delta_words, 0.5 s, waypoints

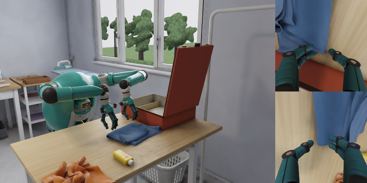R -177 559 1314, 16 98 -12, 78 -20 -59, 40, tips 0 -29 146, 12 28 147, -12 28 146. L -53 560 1469, 17 98 -13, -78 21 59, 39, tips 0 29 145, 12 -28 147, -12 -28 146. Base. Camera 624, 0 25 97, 100 1 0

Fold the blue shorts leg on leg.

R right 7 down 37 near 5 tipaway 0t500500500i500500500m500499500 L down 36 near 8 tipaway 1 open 1t500500500i500500500m500500500 B500500500
